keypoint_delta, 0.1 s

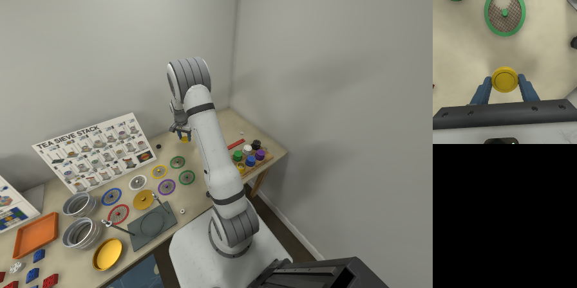R -192 639 616, -1 100 0, -96 -1 28, 49. Base. Head -33 48. Camera 735, 0 75 66, 100 0 0

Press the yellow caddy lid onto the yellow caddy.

R551499474492500503512501497 B500500500
